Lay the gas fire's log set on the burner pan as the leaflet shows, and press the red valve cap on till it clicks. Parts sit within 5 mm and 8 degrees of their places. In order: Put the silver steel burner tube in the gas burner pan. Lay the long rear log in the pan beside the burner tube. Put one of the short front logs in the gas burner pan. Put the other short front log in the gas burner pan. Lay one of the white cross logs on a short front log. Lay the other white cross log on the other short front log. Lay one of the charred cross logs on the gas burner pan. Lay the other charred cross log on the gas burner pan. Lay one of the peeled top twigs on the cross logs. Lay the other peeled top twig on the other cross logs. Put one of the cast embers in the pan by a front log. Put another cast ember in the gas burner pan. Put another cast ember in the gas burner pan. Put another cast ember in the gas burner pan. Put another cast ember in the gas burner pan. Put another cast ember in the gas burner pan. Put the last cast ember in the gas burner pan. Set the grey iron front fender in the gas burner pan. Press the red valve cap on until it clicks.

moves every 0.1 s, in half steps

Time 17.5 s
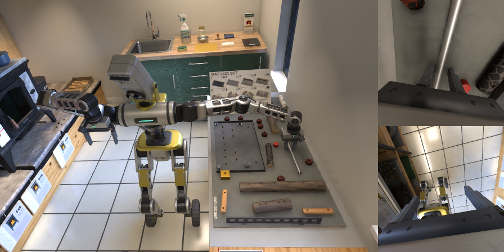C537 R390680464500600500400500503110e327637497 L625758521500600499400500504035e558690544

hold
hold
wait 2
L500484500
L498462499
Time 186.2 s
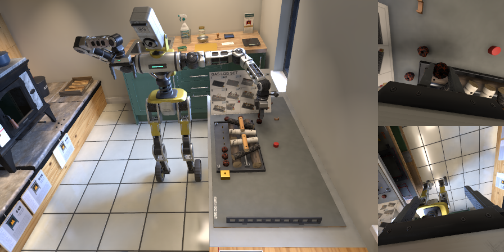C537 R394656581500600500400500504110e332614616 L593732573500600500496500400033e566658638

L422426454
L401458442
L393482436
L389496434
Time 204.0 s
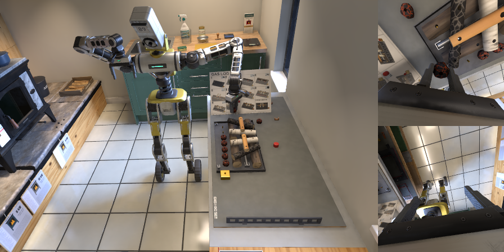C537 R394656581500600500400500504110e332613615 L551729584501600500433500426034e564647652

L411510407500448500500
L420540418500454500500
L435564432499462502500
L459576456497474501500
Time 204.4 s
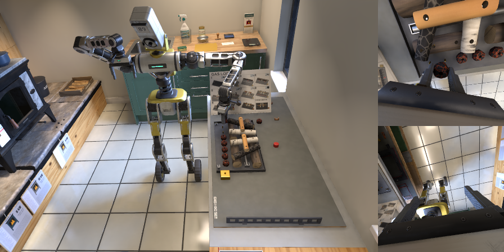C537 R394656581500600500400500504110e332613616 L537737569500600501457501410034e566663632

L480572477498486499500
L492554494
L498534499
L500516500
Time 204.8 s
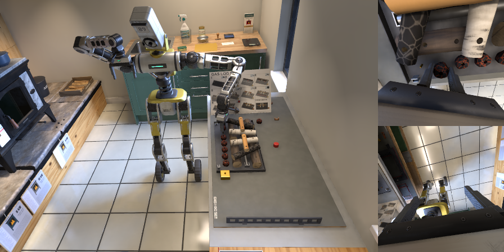C537 R394656581500600500400500504110e332613616 L534749566500600500462500407034e565669626

hold
hold
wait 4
L502508501
L502518501
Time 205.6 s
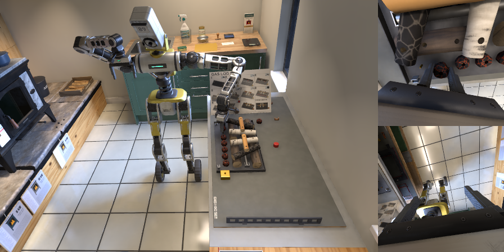C537 R394656581500600500400500504110e332613616 L534750566500600500462500407034e565669626

L500526500
L501528498
L500524500
L500520500
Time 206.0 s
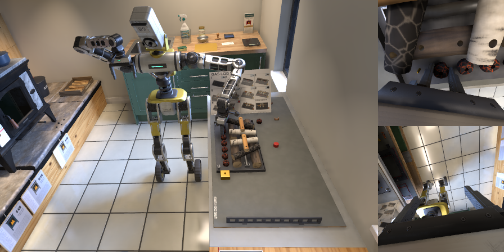C537 R394656581500600500400500504110e332613616 L534755566500600500462500407034e564672625

hold
L500504500
hold
hold
L500500500499500502513
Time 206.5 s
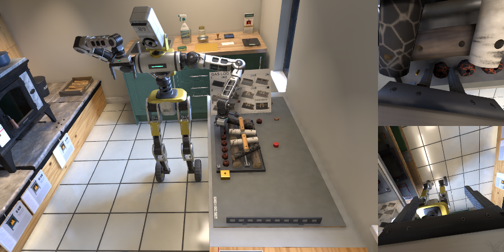C537 R394656581500600500400500504110e332613616 L534757566500600500462500407034e564672625

hold
hold
hold
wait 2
L500486500
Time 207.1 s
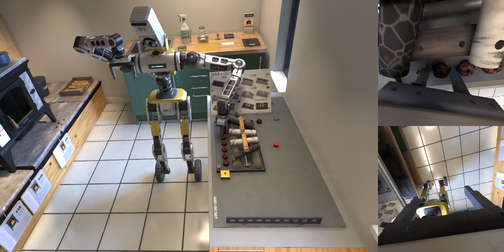C537 R394656581500600500400500504110e332613616 L534757566500600500462500407047e564672625

L500468500
L501438498
L505412503500498500500
L523396508500496500500
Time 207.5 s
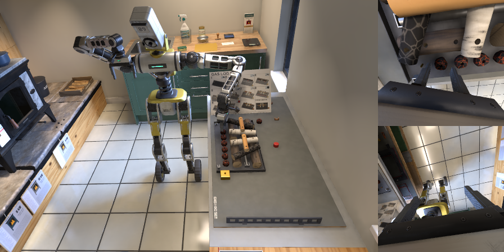C537 R394656581500600500400500504110e332613615 L534747566500600499462499407047e565667628

L543398516500494500503
L569418526502488501500
L592442535502484501500e503456563
L609470541502482501500e499462564
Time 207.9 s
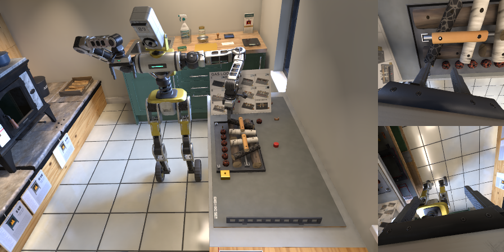C537 R394656581500600500400500504110e332613615 L548727571499600500470500405050e566656640

L615490541500482500500e495464553
L617498542501482498500
L615500543501482498504
L615506543500482500500
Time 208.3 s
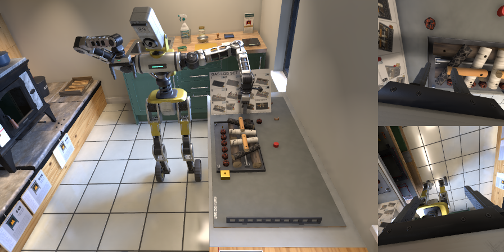C537 R394656581500600500400500504110e332614616 L573725580500600500483500401050e565650649

L613516542500482500505
L598540536501484498500
L575562529501488498500
L545570517501492498500
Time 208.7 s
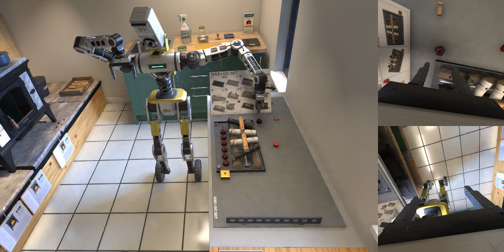C537 R394656581500600500400500504110e332614616 L593733588499600500495500400055e565650649

L523564508
L508548502
L504530502
L500514500
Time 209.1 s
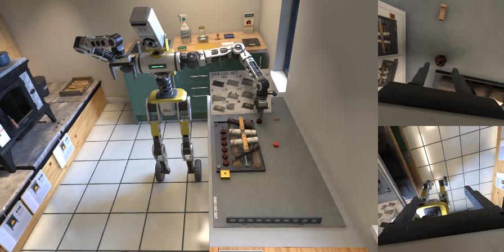C537 R394656581500600500400500504110e332614616 L596744590500600500496500400055e566654645

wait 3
L500500500
hold
hold
L500516500
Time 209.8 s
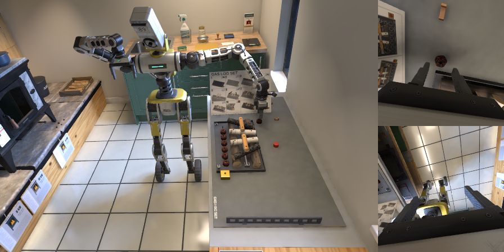C537 R394656581500600500400500504110e332614616 L596744590500600500496500400055e566654645

L500534500
L500552500
L500558500
L502548501
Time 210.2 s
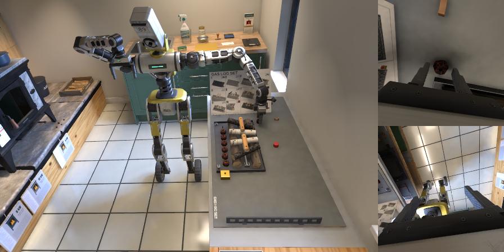C537 R394656581500600500400500504110e332614616 L596755590500600500496500400055e566658641

L500530500
hold
L500504500
hold
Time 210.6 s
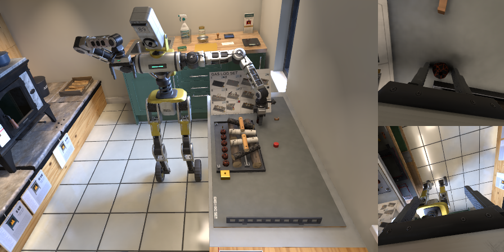C537 R394656581500600500400500504110e332614616 L596758590500600500496500400055e566659639

hold
hold
L500498500500500500460
L500500500500500500460
L500500500500500500460
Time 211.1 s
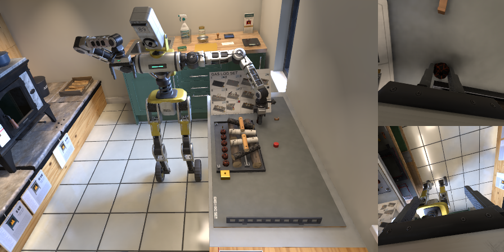C537 R394656581500600500400500504110e332614616 L596758590500600500496500400033e566659639

hold
hold
hold
L500486500
L500468500
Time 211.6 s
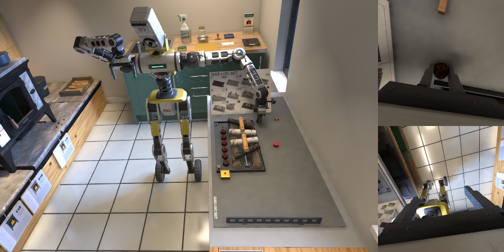C537 R394656581500600500400500504110e332614616 L596757590500600500496500400033e566659639

L500438500
L498412499
L500390500
L496386498e494472541
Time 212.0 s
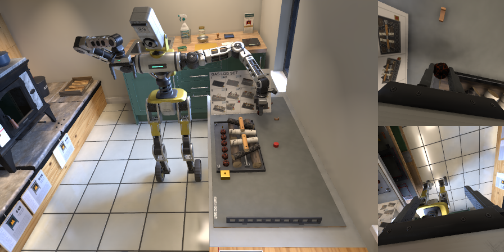C537 R394656581500600500400500504110e332614616 L596736590500600500496500400033e566652646

L481400498e493478539
L461420495
L428452488
L399478483
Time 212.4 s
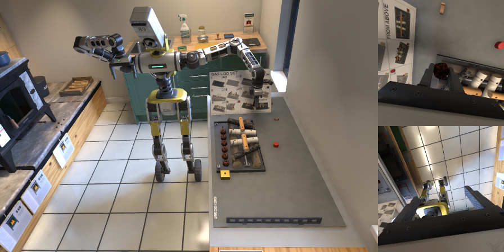C537 R394656581500600500400500504110e332613616 L585722588501600500496500400033e564647653

L384496483
L380500483
L378502482
L378500482
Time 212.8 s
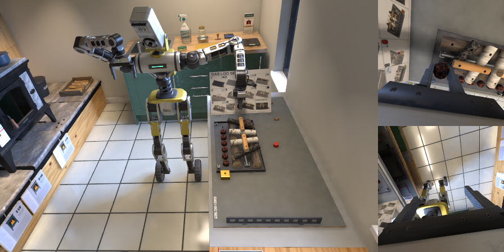C537 R394656581500600500400500504110e332613616 L560722584501600500496500400033e564646653

L381500481
L384506483
L407528487
L432552490
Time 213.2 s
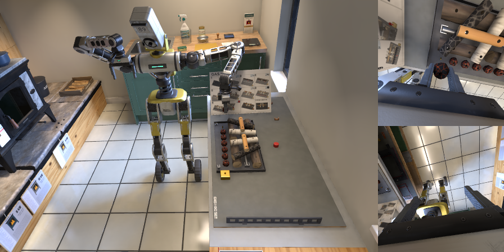C537 R394656581500600500400500504110e332613616 L538725580501600500496500400033e566651645

L463580494
L486594498
L497590501
L500572500
